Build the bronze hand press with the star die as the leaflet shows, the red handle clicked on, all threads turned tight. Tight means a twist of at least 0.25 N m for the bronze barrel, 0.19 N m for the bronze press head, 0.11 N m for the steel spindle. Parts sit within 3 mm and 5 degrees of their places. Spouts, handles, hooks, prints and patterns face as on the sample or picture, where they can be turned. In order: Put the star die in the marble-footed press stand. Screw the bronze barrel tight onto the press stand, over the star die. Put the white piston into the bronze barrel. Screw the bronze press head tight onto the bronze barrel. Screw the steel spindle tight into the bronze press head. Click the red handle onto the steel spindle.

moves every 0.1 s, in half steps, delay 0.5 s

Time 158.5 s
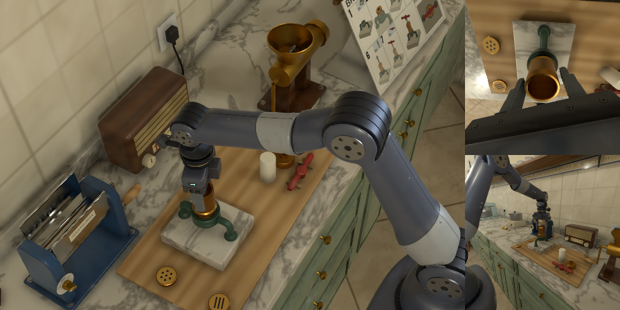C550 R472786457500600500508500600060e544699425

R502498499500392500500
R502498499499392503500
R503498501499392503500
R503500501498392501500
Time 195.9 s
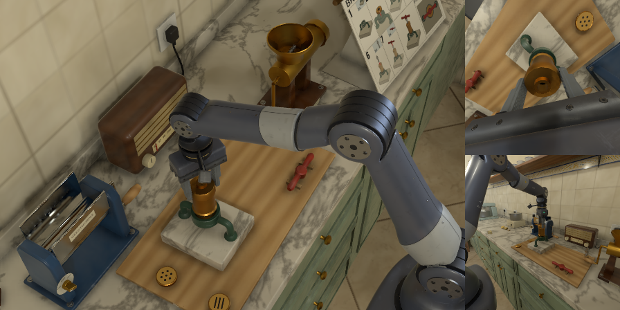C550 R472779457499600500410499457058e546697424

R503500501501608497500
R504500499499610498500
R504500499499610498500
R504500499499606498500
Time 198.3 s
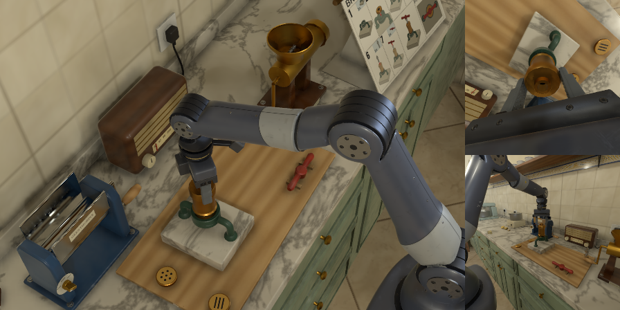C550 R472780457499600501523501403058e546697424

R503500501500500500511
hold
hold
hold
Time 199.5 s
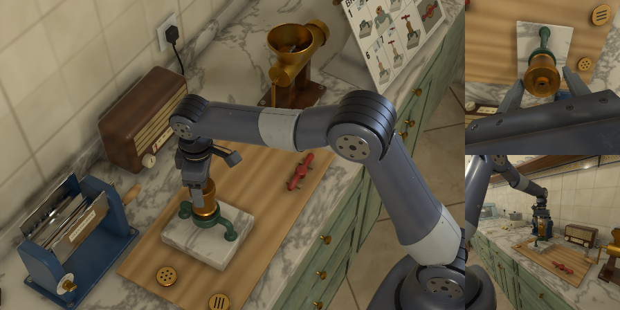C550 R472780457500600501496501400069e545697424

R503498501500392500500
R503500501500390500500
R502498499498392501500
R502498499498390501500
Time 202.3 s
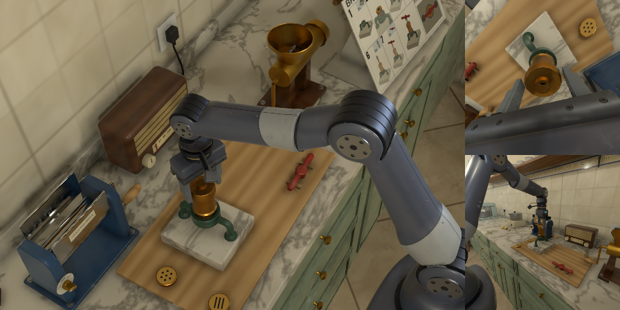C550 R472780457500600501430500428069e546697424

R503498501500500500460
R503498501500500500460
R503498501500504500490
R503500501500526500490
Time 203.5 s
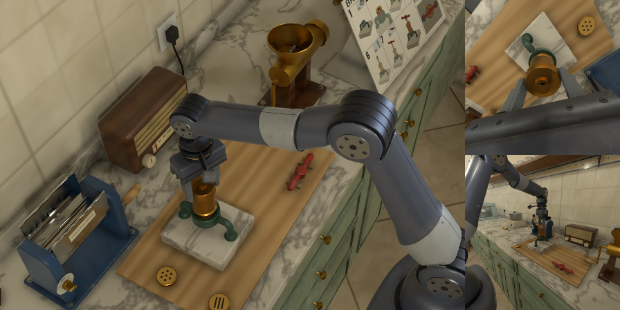C550 R472780457499600500414499448058e546697424

R503500501499608498500
R504500499499608498500
R504500499498608497500
R504500499498608497500
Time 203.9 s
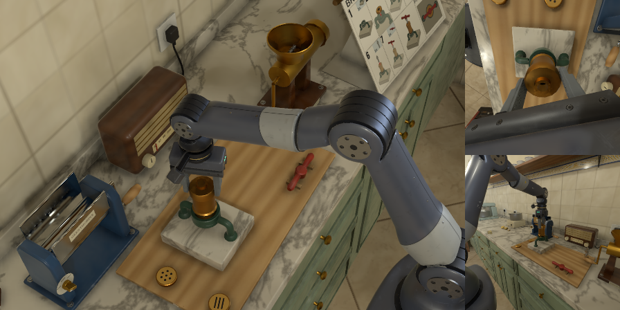C550 R472780457498600500404498527058e546697424

R504500499499608498500
R504500499497608499500
R504500499497608499500
R504500499497608499500
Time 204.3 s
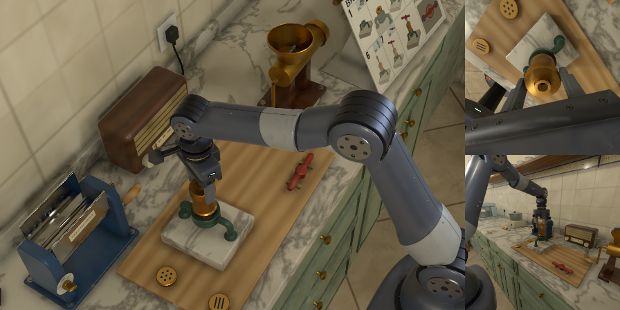C550 R472780457498600501454498589058e546697424

R504500499497608499500
R503500498497608499500
R503500498497610499500
R503500498498610501500
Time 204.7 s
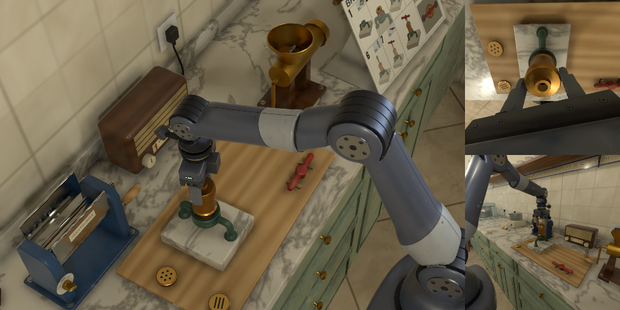C550 R472780457499600502534499594058e546697424

R503500498498608501500
R503500498498608501500
R503500498500608500500
R502500499500606500500
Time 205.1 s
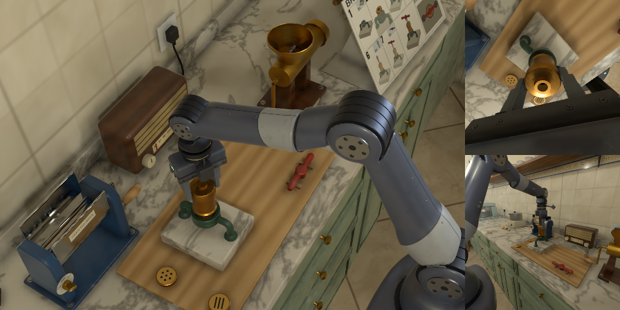C550 R472780457499600501592500540058e545698424

R502500499500608500500
R502500499500608500500
R502500499500606500500
R502500499500588500500
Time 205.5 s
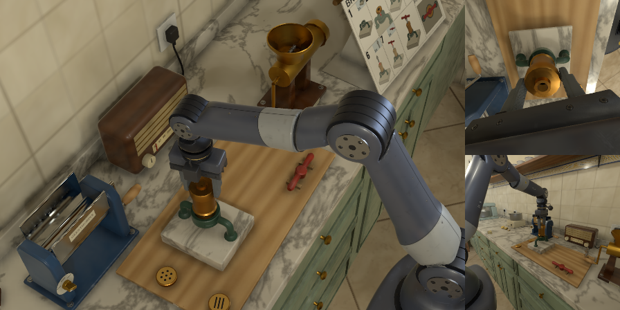C550 R472781457500600501587501450058e545698424

R502500499500566500500
R502500499500536500500
hold
hold
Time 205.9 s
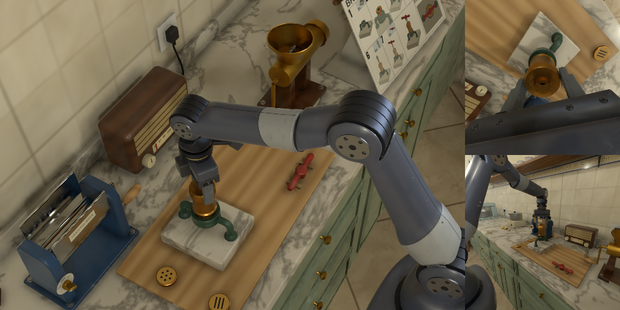C550 R472781457499600501533501406058e545698424

R502500499500500500511
hold
hold
hold
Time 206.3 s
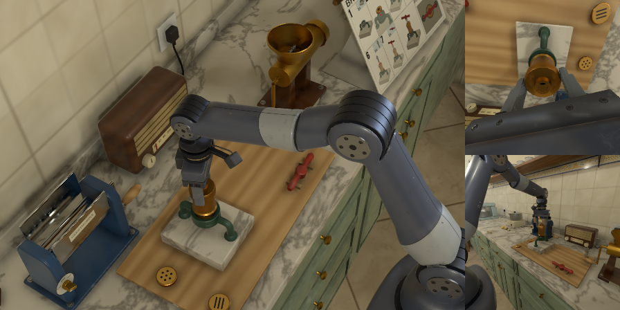C550 R472781457499600500483500401058e545698424

R503496501500496500500
R503498501500476500500
R503498501500450500500
R503498501500422500500
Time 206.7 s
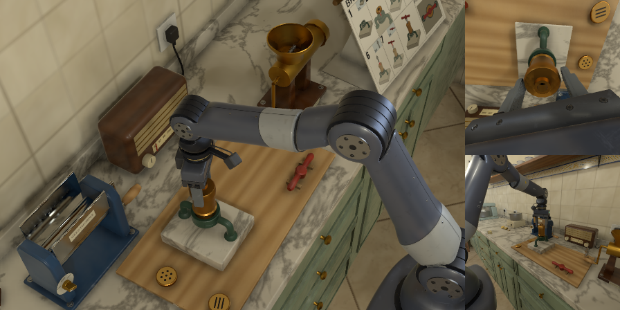C550 R472781457499600500483500402068e545698424

R501498502500404500500
R503498501498396501500
R503498501498394501500
R503498501499394503500
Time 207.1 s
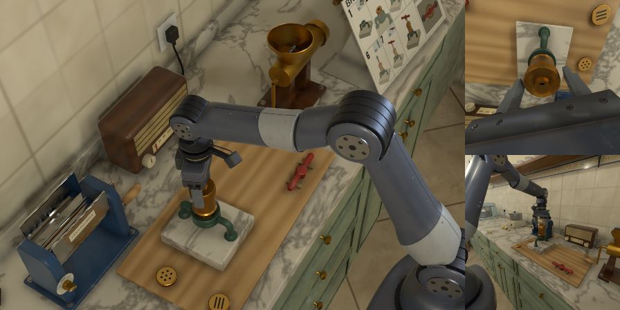C550 R472781457499600500490500400069e545698424

R502500499501394502500
R503498501500394500500
R503498501500398500500
R503500501498414501500
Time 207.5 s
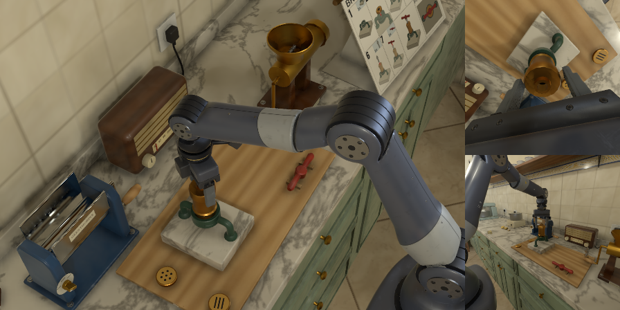C550 R472781457500600500555500417069e545698424

R502498499500436500500
R503498501500466500500
hold
hold
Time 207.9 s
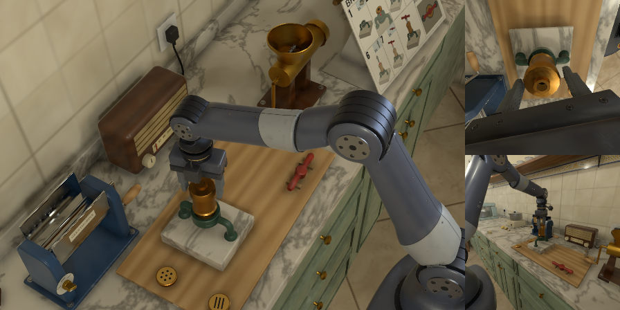C550 R472781457499600501598501482069e545698424

R502498499500500500460
R502498499500500500460
R503500501500500500460
R503500501500500500460
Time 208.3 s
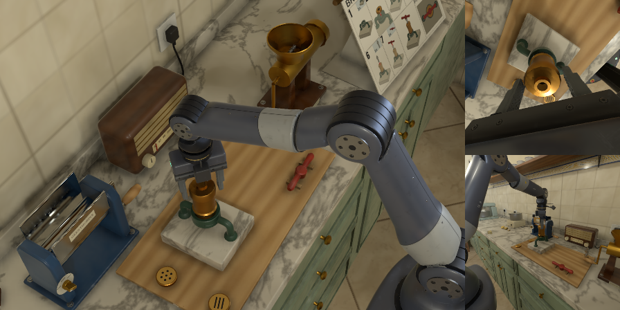C550 R472781457499600501595500531069e545698424

R503500501500504500490
R503500501500520500490
R503500501500540500490
R503500501500562500500
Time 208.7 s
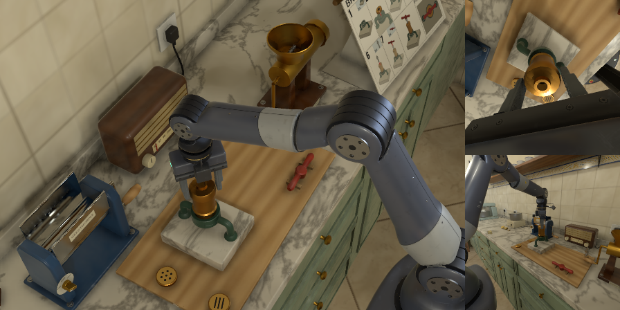C550 R472781457500600500595500531058e545698424

R503500501500578500500
R503500501500586500500
R503500501500586500500
R503500501502584499500
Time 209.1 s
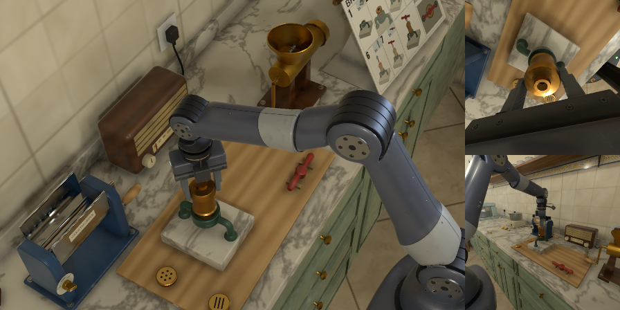C550 R472781457499600500598500521058e545698424

R504500502502584499500
R503500501500576500500
R504500499499562498500
R504500499499546498500
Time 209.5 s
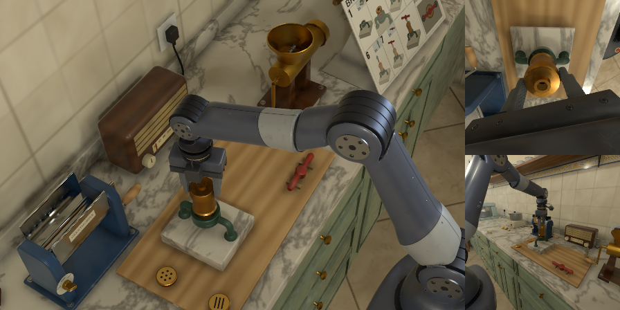C550 R472781457499600500595501470058e545698424

R504500499500534500500
R504500499500524500500
R504500499499516498500
hold
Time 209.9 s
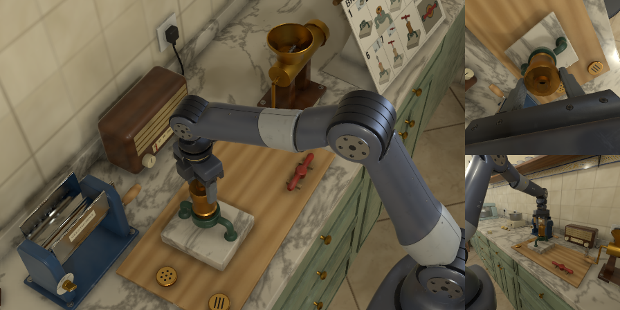C550 R472781457499600501556501417058e545698424

R503498501500500500500
hold
hold
hold
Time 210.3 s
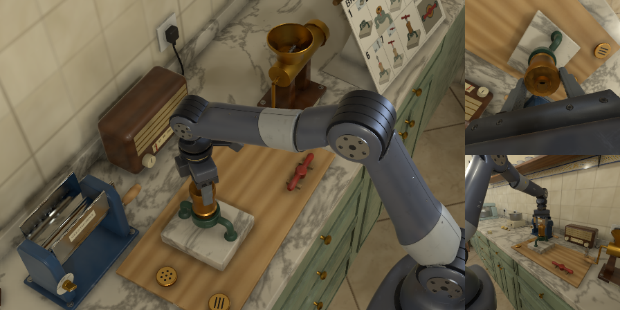C550 R472781457499600501538501408058e545697424

hold
R503498501500500500511
hold
hold
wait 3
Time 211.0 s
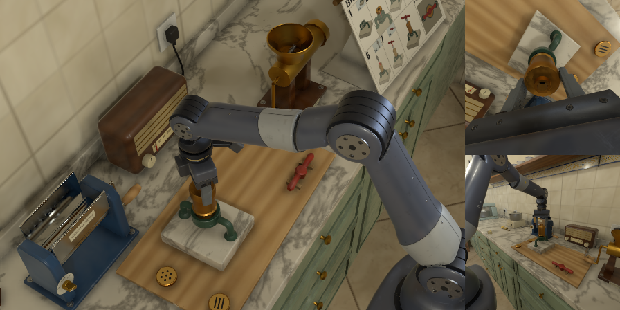C550 R472781457499600501536501407059e545698424

R502486499500494500500
R503468501500486500500
R504442502501474502500
R505424511502464503500
R511424534506454508500
R516438562510448515462
R522462589519442521500
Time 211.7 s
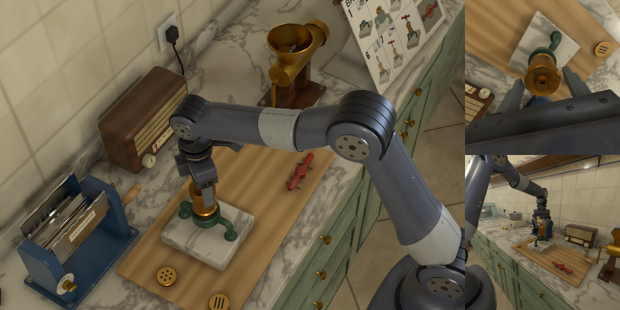C550 R472779457499600501539501408069e546697424

R526488606526436521500
R528510612533432516500
R528524612536428510500
R531534609533426499500
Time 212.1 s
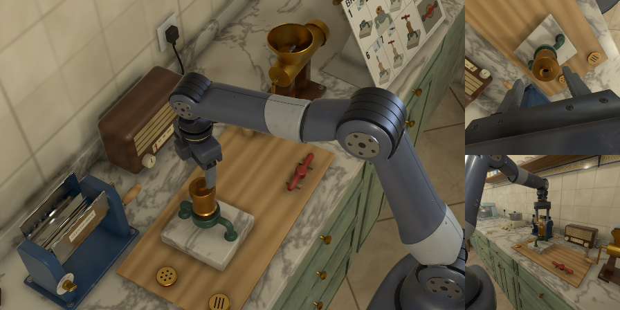C550 R473766460496600503561505421069e550695423

R533544608530426487500
R534550603520428476500
R534554596507428468500
R536560592496428466500
